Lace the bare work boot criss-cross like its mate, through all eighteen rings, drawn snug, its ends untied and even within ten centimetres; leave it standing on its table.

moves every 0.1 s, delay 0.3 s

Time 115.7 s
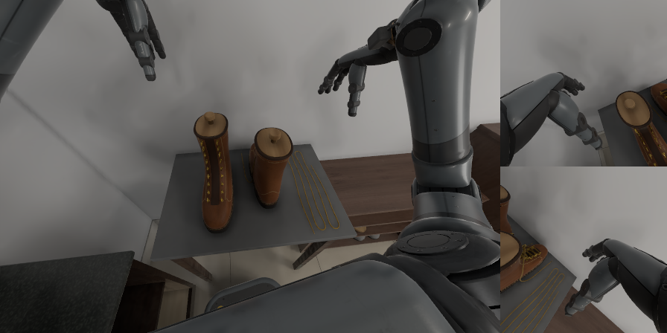C549 R556555353500600500474500596096t517487622i529606624m506607625r482607621e603580295 L452530344500600501526500403096t517513622i529394623m506393625r482393621e397539282

hold
R500497500 L500497500
R500491500e500491500 L500491500e500491500
R500483500e500483499 L500484500e500483500
R500477499e500478500 L500477499e500478500
R500473499e500475503 L500473499e502476501
R500477500e500478502 L500476500e501478500
R500480500e500480500 L500480500e500480500
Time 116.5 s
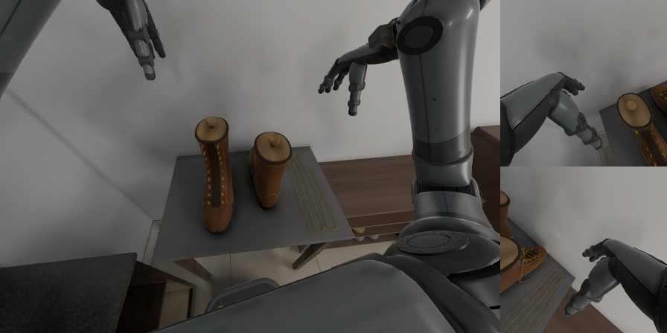C549 R556555353500600500474500596096t517487622i529606624m506607625r482607621e603581295 L452530344500600501526500403096t517513622i529394623m506393625r482393621e398540282

R500481500e500481499 L500481500e499481500
R499480500e500480499 L500480500e500480500
R499483499e500482498 L500483499e498482499
R500490499e500489497 L500491499e498488499
L500498500
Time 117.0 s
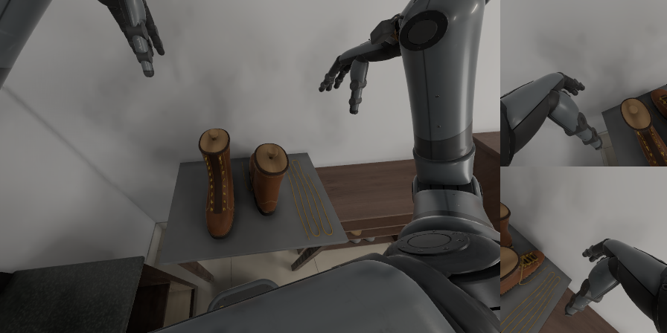C549 R556554353500600500474500596096t517487622i529606624m506607625r482607621e603580295 L452528344501600501526500403096t517513622i529394623m506393625r482393621e398539283

hold
R500500501
hold
hold
B497500505
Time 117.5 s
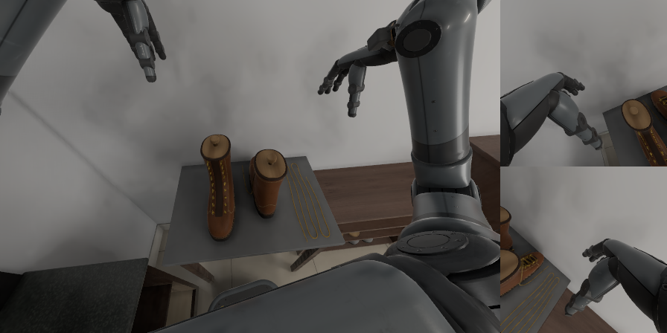C549 R556555352500600500474500596096t517487622i529606623m506607625r482607621e603580294 L452530344500600501526500403096t517513622i529394623m506393625r482393621e397539282

B491500517
B482499534
R498498497 L498498496 B474499549
B468498560
R498498497 B464498567
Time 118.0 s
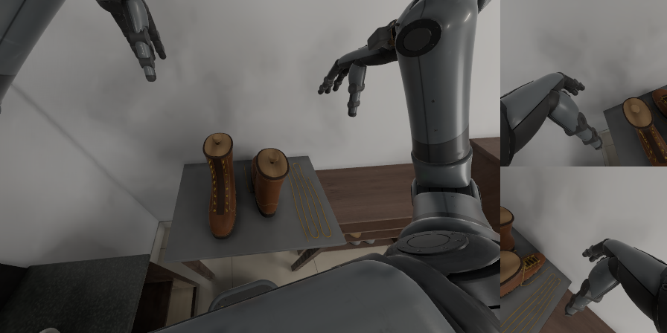C550 R556556352500600499474501596096t517487622i529606623m506607625r482607621e603580293 L452530344500600500526500403096t517513622i529394623m506393625r482393621e398539284

L500499498 B463498569
L501500500 B463498566
B466498561
B472498551
B479499537
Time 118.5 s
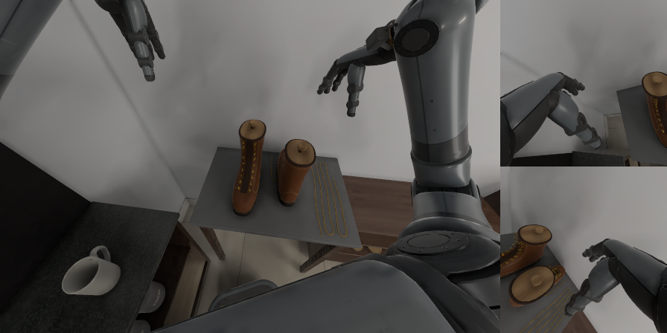C549 R556555353500600500474500596096t517487622i529606623m506607625r482607621e605580294 L451530344501600501526500403096t517513622i529394623m506393625r482393621e399539287

R501501502 L501501503 B488499520
B493500505
R503502503 L503501504 B487500499
B476500498
B470500500
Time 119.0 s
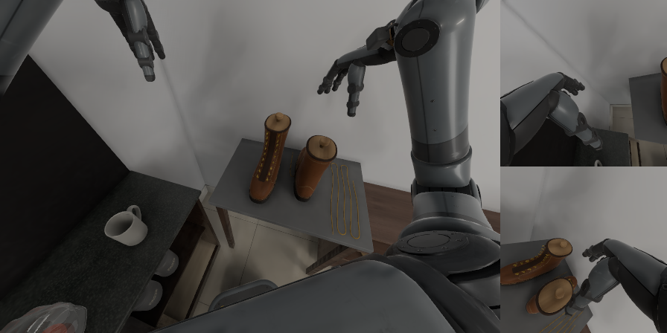C549 R556555353500600500474500596096t517487622i529606623m506607625r482607621e603580296 L452530344501600501526501403096t517513622i529394623m506393625r482393621e398540283

B474500500
B487500498
B498500487
B502500470
R501503506 L501503507 B501500454
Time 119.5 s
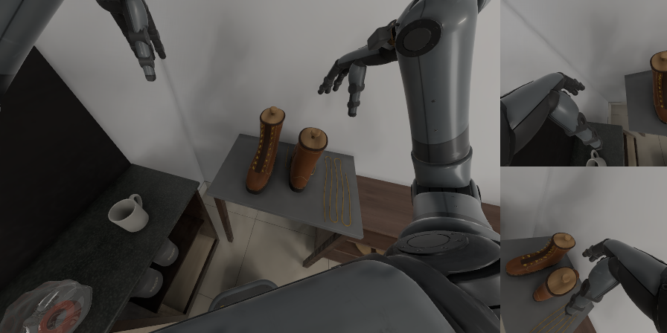C549 R556555353500600501474499596096t517487622i529606623m506607625r482607621e602580298 L452529344500600501526501403096t517513622i529394623m506393625r482393621e397540286

B500500447
L505495493 B500500452
B500500467
hold
R494501503 L493503503
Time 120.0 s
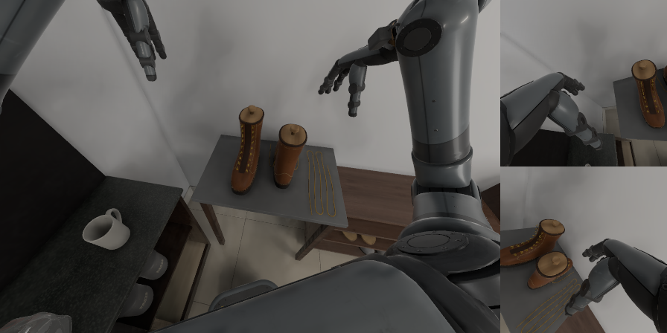C549 R557555353500600500474500596096t517487622i529606623m506607625r482607621e601580296 L452530344500600500526500403096t517513622i529394623m506393625r482393621e396539280

hold
hold
hold
R502500500
hold
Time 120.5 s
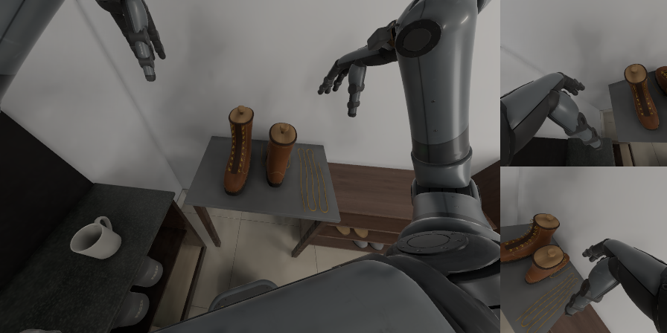C550 R556555352500600500474500596096t517487622i529606623m506607625r482607621e604580294 L452530344501600500526500403096t517513622i529394623m506393625r482393621e398539282

hold
hold
hold
hold
Rm500492500r500498500
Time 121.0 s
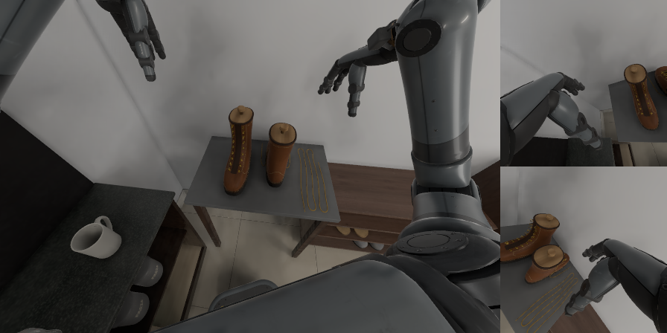C550 R556555352500600500474500596096t517487622i529606623m506607625r482607621e603580294 L452530344501600501526500403096t517513622i529394623m506393625r482393621e398539282

Rm500470495r502475501
Ri500499500m500447475r505445485
Rm500447454r505440460
Rm500467457r503460446
Rm500489474r501485463
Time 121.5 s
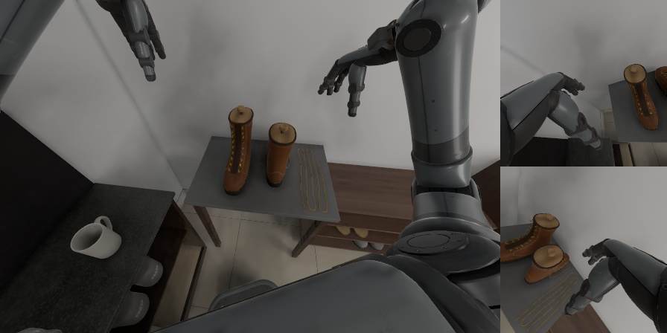C549 R556555352500600500474500596093t517487622i529606623m506588623r483593622e603580294 L452530344500600501526500403096t517513622i529394623m506393625r482393621e397539282

Rm500498491
Rr500500495
L500501500
L501503501500503501500e498499498
Rr500500499 L503506502500507502500e495497495
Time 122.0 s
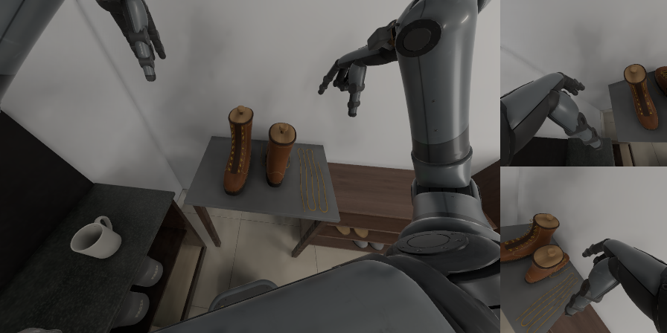C549 R556555353500600500474500596071t517487622i529605624m506544576r487540570e603580295 L452530344500600501526500403096t517513622i529394623m506393625r482393621e397539282

L505510503499511502500e493496493
L507514504499515503500e491496491
L508516504499517504500e491493490
L508517504499518504500e491492489
L509518505500518504500e493500493
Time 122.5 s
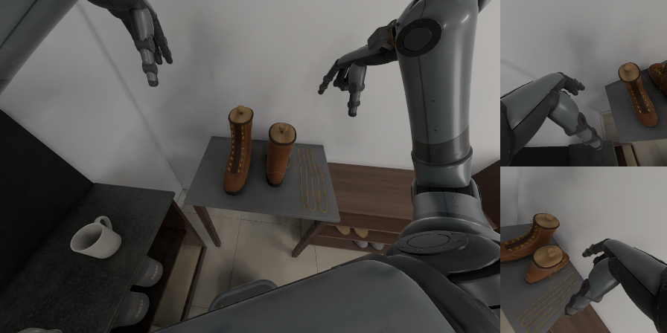C549 R556555353500600500474500596071t517487622i529605624m506544575r487540567e603580295 L453534345498600500513500401096t517513622i529394623m506393625r482393621e396538281

L509518505501518504500
L509518505501518503500
L508518505502518503500
L508518504503518504500
L509519504503518504500e500518502
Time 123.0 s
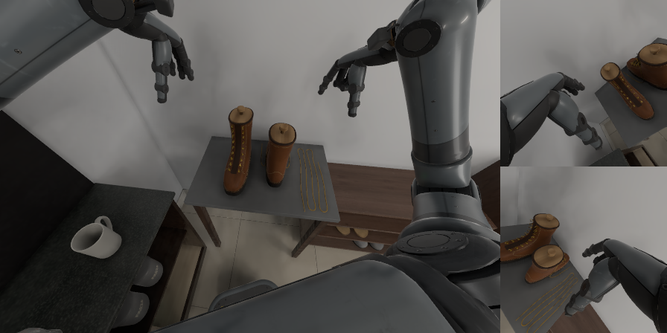C549 R556555353500600500474500596071t517487622i529605624m506544575r487540567e603580295 L458543348489599502479500402096t517513622i529394623m506393625r482393621e392538277

L509519504503518503500
L509518504504518503500
L509518504505518504500
L509519504506518504500
L508519504506517503500
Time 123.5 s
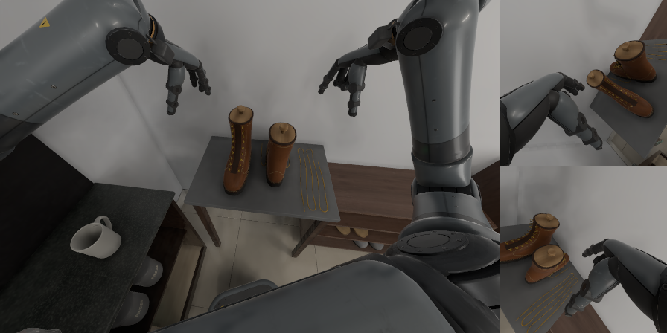C549 R556555353500600500474500596071t517487622i529605624m506544575r487540567e603580295 L463553351484598512447502415096t517513622i529394623m506393625r482393621e391546277

L508520504506517503500
L508520504507517503500
L509520504508516503500
L509520504509516503500
L508520503509516503500
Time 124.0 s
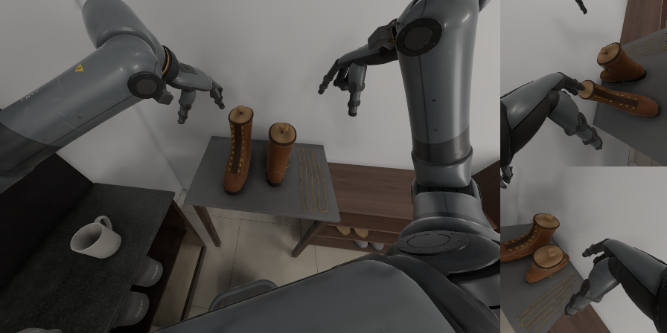C549 R556555353500600500474500596071t517487622i529605624m506544575r487540567e603580295 L467564354484595528422506438096t517513622i529394623m506393625r482393621e390553276

L508521504510516503500
L508521504511515503500
L508521504511515503500
L508521504512514502500
L509521504513513502500
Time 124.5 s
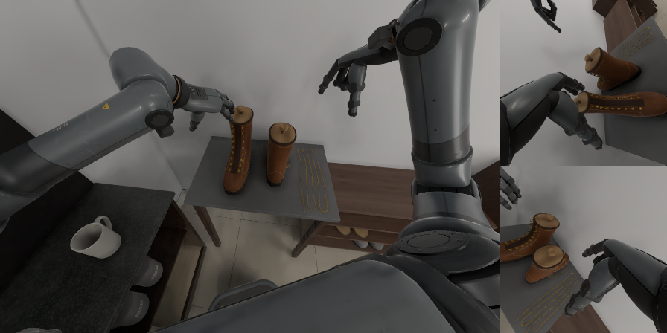C549 R556555353500600500474500596071t517487622i529605624m506544575r487540567e603580295 L472575357490587549406509466096t517513622i529394623m506393625r482393621e389561273

L509522504513513503500
L508522504513513503500
L508522504514512502500
L509522505515511502500
L509523505515511502500
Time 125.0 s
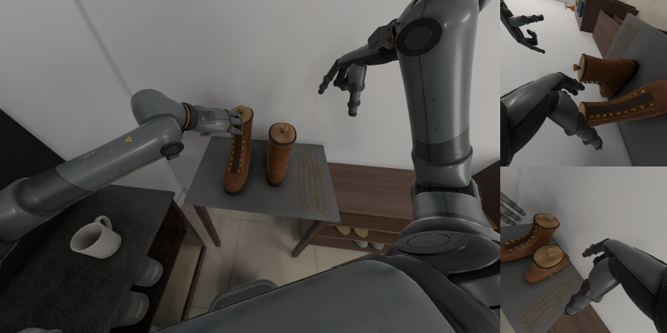C549 R556555353500600500474500596071t517487622i529605624m506544575r487540567e603580295 L477586360501572569401508493096t517513622i529394623m506393625r482393621e388569270

L508522505516510502500
L507520504515508502500
L506516503511506501500
L504511502508504501500
L502506501
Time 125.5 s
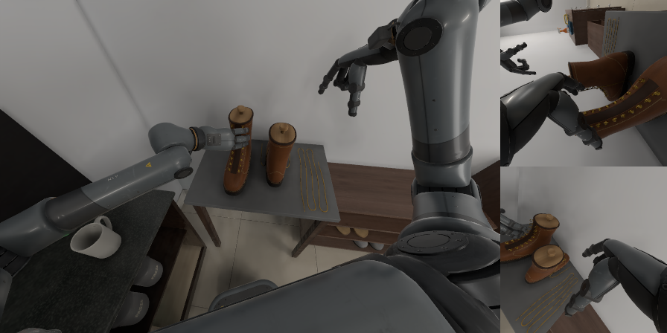C549 R556555353500600500474500596071t517487622i529605624m506544575r487540567e603580295 L483597363515550585401503515096t517513622i529394623m506393625r482393621e388577266

hold
L500500500500500500500
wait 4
R498499502501500501500
R496498504503501503500
R494497507505502505500e501502497
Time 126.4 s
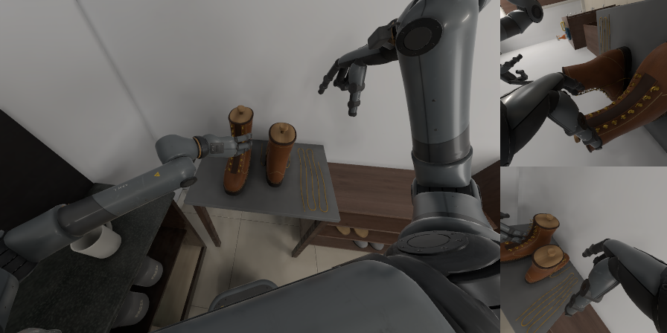C549 R556555353500600500474500596071t517487622i529605624m506544575r487540567e603580295 L484601364518542589402500520096t517513622i529394623m506393625r482393621e389581265

R491496510506502506500e502502496
R489494512508502508500e500504497
R488492514510502510500e500506496
R486489515512503512500e501506495
R484486516514503513500e501507494
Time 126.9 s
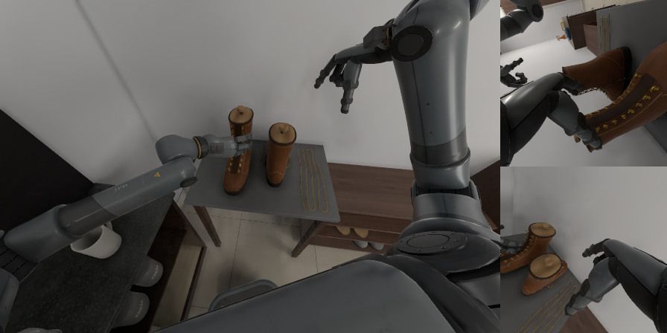C549 R553554357492599508477491597071t517487622i529605624m506544575r487540567e603581294 L484601364518542589402500520096t517513622i529394623m506393625r482393621e389581265

R484482516516502514500e500508493
R484479515517501515500e501509492
R485475513519501516500e501509491
R489472512521501516500e503509489
R496468509524502514500e506507485
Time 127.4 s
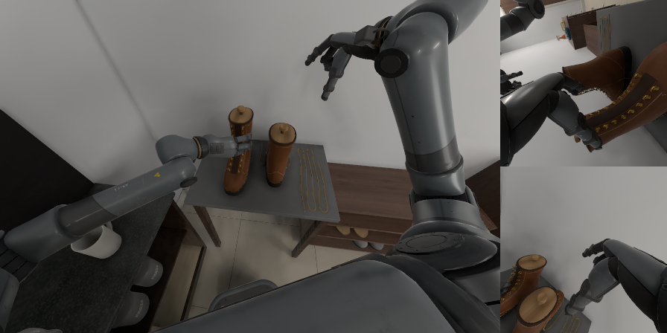C549 R544546366470590533486462592071t517487622i529605623m506544575r487540567e603584292 L484601364518542589402500520096t517513622i529394623m506393625r482393621e389581265

R505465505526503509500e510504481
R511463499529503504500e514500477
R512464493532503498500e517496473
R506468485533501491500e519491471
R495473476532498485500e519487471
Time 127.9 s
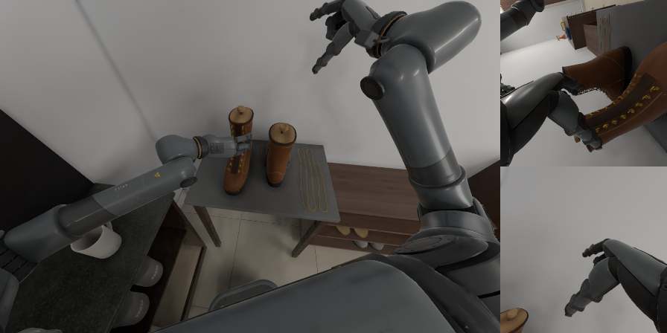C549 R541527372455560566501426567071t517487622i529605623m506544575r487540567e606586285 L484601364518542589402500520096t517513622i529394623m506393625r482393621e390581265

R482483470530493481500e517485472
R471494465527488478500e515483474
R466506464521484478500e512483478
R467516465514481480500e510485481
R473525468505479482500e507487483
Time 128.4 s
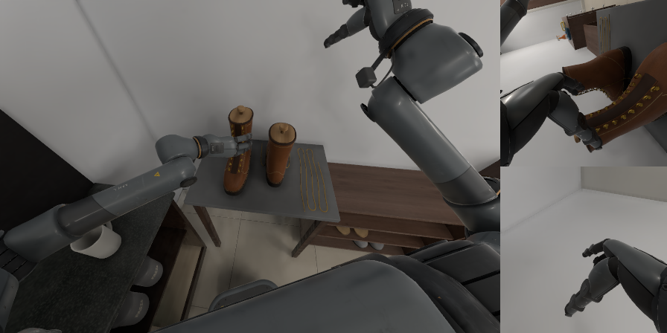C549 R539513362459524588477404515071t517487622i529605623m506544575r487540567e616580270 L484601364518542589402500520096t517513622i529394623m506393625r482393621e389581265

R480533471497479482500e506488485
R489540475490481481500e505489487
R497547480485484480500e504490489
R505553485480489478500e504489490 L500500500
R512555488477494477500e504489491
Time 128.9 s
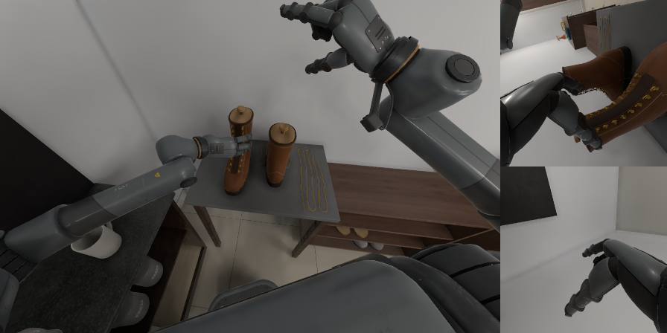C549 R523525343438531572445417489071t517487622i529605623m506544575r487540567e621573259 L484601364518542589402500520096t517513622i529394623m506393625r482393621e389581265

R519555490476498477500e504489491
R525552491476501478500e503489492
R529547492477505479500e503490492
R532541493478508480500e502490495
R532535493480509481500e502491496
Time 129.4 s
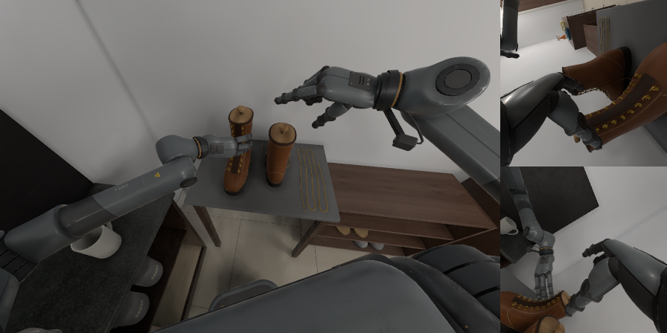C549 R530556334452577542417444508071t517487622i529605623m506544575r487540567e623568253 L484601364518542589402500520096t517513622i529394623m506393625r482393621e389581265

R530529494482510483500e502491497
R528523494485510486500e501492497
R524518494488509489500e501494496
R519513496491507491500e501495498
R514509497493505493500e500496502
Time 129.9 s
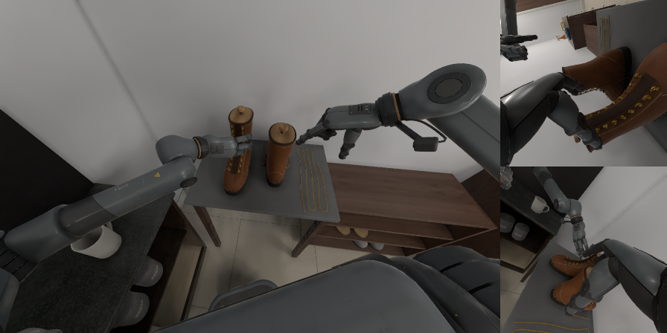C549 R548577329486598513408483536071t517487622i529605623m506544575r487540567e623564250 L484601364518542589402500520096t517513622i529394623m506393625r482393621e389581265

R508505498496503496500
hold
R500500499499500499500
hold
R500500500500500500500
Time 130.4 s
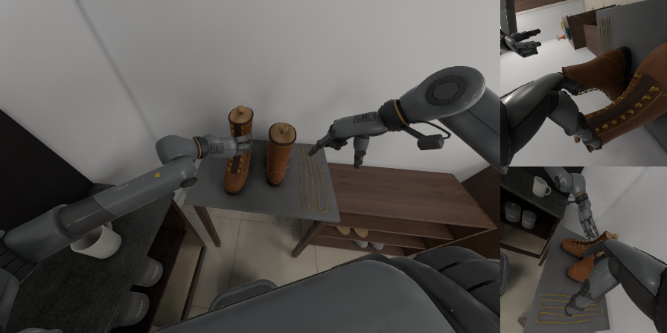C549 R556583326499600500412499547071t517487622i529605623m506544575r487540567e624562248 L484601364518542589402500520096t517513622i529394623m506393625r482393621e389581265

hold
L501505504
L502511510
L503519518501501500500
L505525526
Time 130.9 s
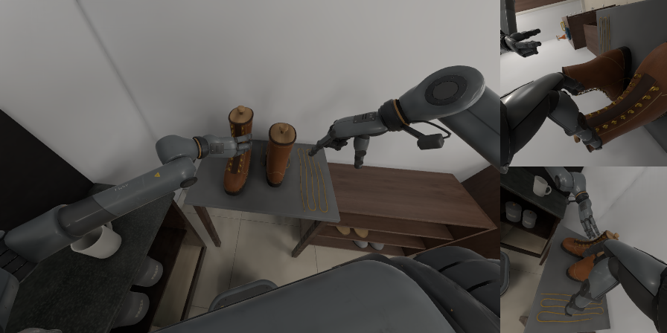C549 R556583326500600500412500547071t517487622i529605623m506544575r487540567e624562248 L484601364518542589402500520096t517513622i529394623m506393625r482393621e389581265

L506525531
L507521532
L507518532
L507516531499501501500
L506513527
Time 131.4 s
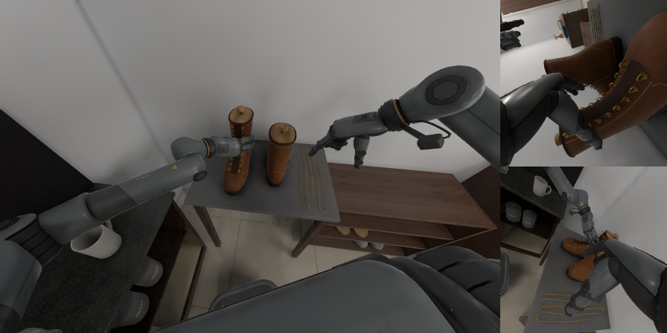C549 R556583326500600500412500547071t517487622i529605623m506544575r487540567e624562248 L487613377519541589402500521096t517513622i529394623m506393625r482393621e396581272

L504509522
L501506514500499500500
L499501507
L499501501500500500500
hold
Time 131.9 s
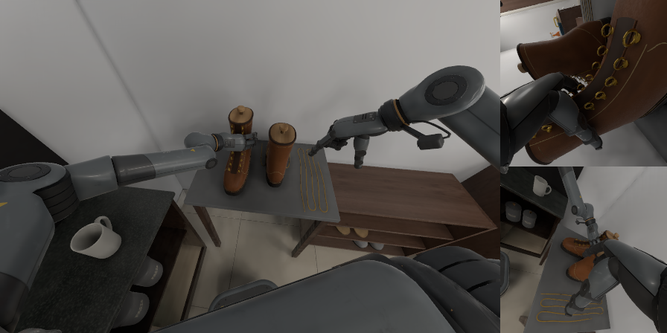C550 R556583326500600500412500547071t517487622i529605623m506544575r487540567e624562248 L490620391520542589402500522096t517513622i529394623m506393625r482393621e408563289

L500500500
hold
Lt500499500i500501500m500502500r500502500
Lt500493502i499507501m500507500r501507500
Lt500489502i499511501m500512500r501512500
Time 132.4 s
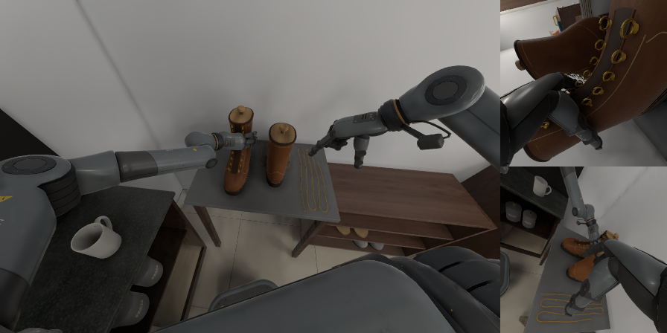C549 R556583326500600500412500547071t517487622i529605623m506544575r487540567e624562248 L490620393519542589402500521096t517513622i529394623m506393625r482393621e410561291

Lt500486501i499514501m500512500r501512500
Lt500487500i499513500m500512500r501512500
Lt500496500i500499500m500512500r500499500
Lt500492502i500504501m500501500r500501500
Lt501480502i499510501m500503500r500503500
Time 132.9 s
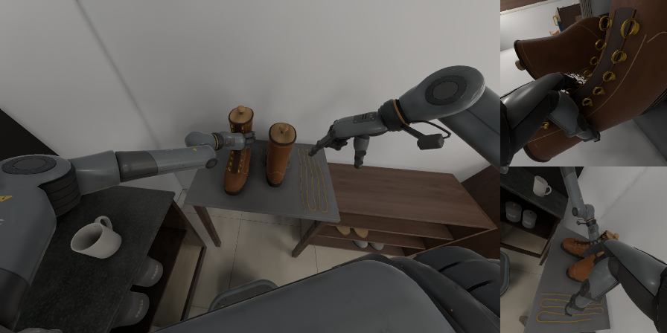C549 R556583326500600500412500547071t517487622i529605623m506544575r487540567e624562248 L490620393519542589402500521080t517502624i528406625m506405625r483405621e410560291

Lt501468500i499517501m500506500
Lt501469499m500508499r500505500
Li499517500
Lm500509499r500506501
Lm500509500
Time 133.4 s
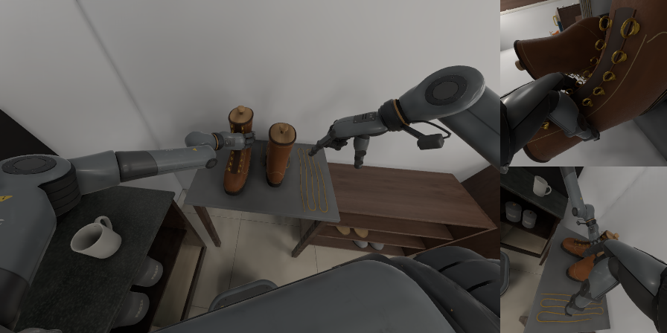C549 R556583326500600500412500547071t517487622i529605623m506544575r487540567e624562248 L490620393519542589402500521078t517500624i528406625m506406625r483405621e410560291

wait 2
L500496500
L500492499
L497486497500499500500
L491481494501497499500
L481480491501495499500
L471485489501492499500
L468488486501491499500t496470499r500504500
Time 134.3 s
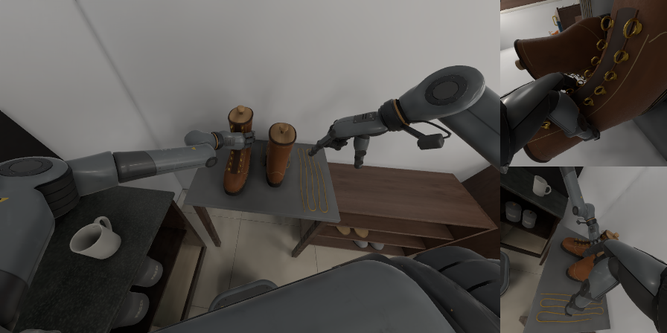C550 R556583326500600499412500547071t517487622i529605623m506544575r487540567e624562247 L490619391518543588402499521077t518500624i528407625m506406625r483405621e408562288

L467492484501491500500
L467493484501491500500
R499499498 L467495484501492500500t492470499i499518501r500504500
L469495485501493501500
R500499498 L473496487501494501500e494514478
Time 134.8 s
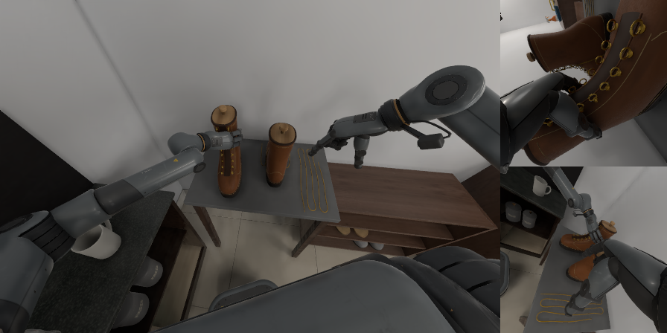C550 R556583326500600499412500547071t517487622i529605623m506544575r487540567e624562248 L475615386506542590400500507077t522500624i528406625m506407625r483407621e398584272

L480501490501496501500t491471498i499520500e497512482
L488505492501498501500e498506489
L495505495501499501500t490471498i499520500e498502495
L499504497i499519500m501509499
L500500497i499518500m501508499r501505500
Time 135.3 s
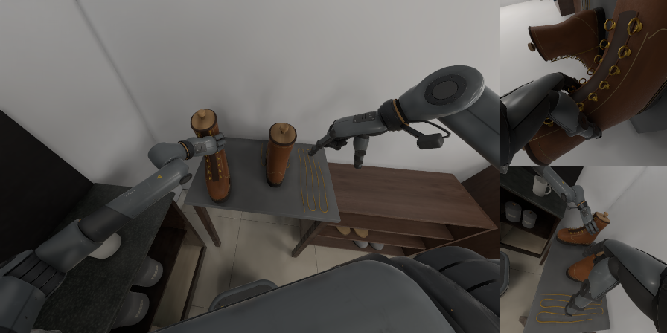C550 R556583326500600499412500547071t517487622i529605623m506544575r487540567e624562248 L459616380493542590400501492077t521500624i528405625m506406625r483407621e395594259

L500498497i499518501
hold
hold
R500499498
L501498497
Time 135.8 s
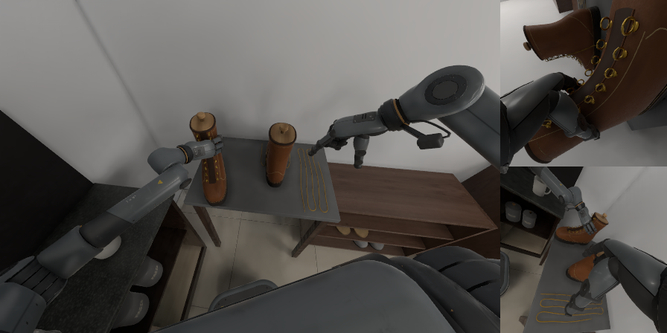C550 R556583326500600499412500547071t517487622i529605623m506544575r487540567e624562248 L457619380491542590401501490078t517500624i528406625m506406625r483405621e395596257

L501500497
L501502497
L500503496
L499503496
hold
L498502496
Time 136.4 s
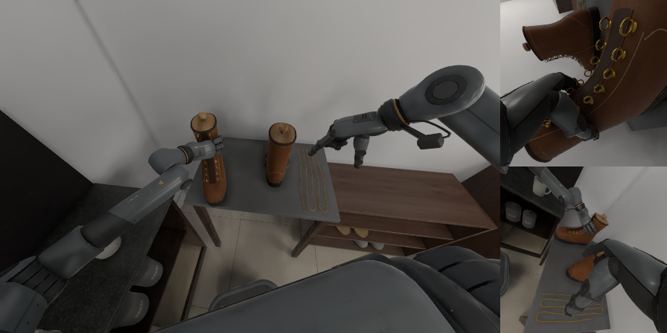C550 R556583326500600499412500547071t517487622i529605623m506544575r487540567e624562248 L457620380491542590401501490078t516500624i528406625m506405625r483405621e395596257

Lt498472499i499519500m501510499r501507501
L499497498500500500500
hold
hold
hold
Lt499471499i499518501r501506501
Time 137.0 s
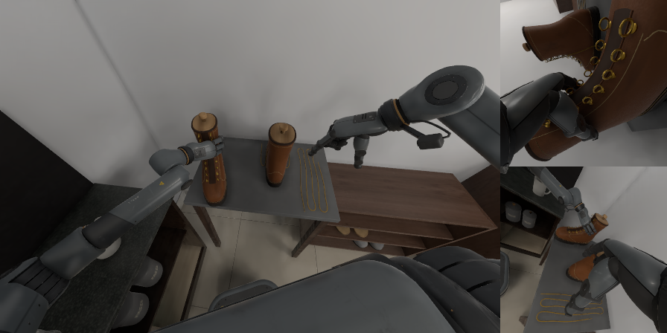C550 R556583326500600499412500547071t517487622i529605623m506544575r487540567e624562248 L457620380491542590401501489077t515499624i528406625m506405625r483404621e396597257

L500497498500500500500
hold
hold
Li499518500r501505500
L500499498t499479500i499514501m500507500r500504500
Lt500493501i500505501m500502500r500501500
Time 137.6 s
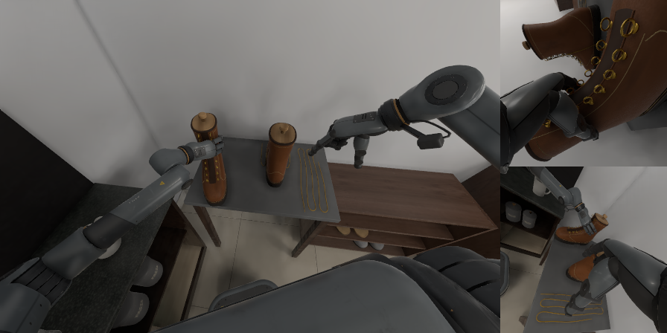C550 R556583326500600499412500547071t517487622i529605623m506544575r487540567e624562248 L457620380490542590401501488077t516500624i528406625m506405624r483404621e396597257

Lt500501500i500499500m500499500r500499500
L500499498t500501500i500499500m500499500r500499500
Lt499502500i500498500m500498500r500498500
Lt499502500i500498500m500498500r500498500
Lt500505500i501495500m500494500r500495500
Lt501509499i501494500m500489500r499494500
Lt501508498m500491500
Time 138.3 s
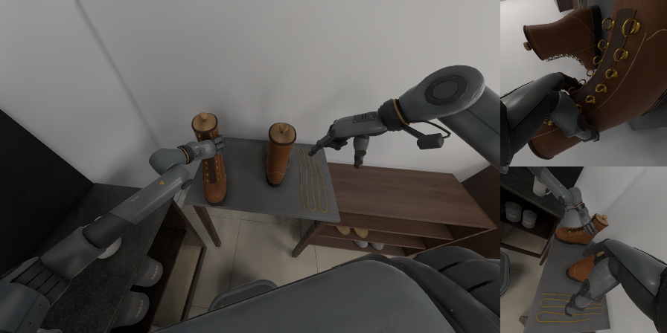C549 R556583326500600500412500547071t517487622i529605623m506544575r487540567e624562249 L457619380491541591401501489083t516502624i528403625m506403625r483401621e396597257

Li500496499m500496500r500496500
Lt501503499r500495500
Lr500498500
hold
Lr500502500
hold
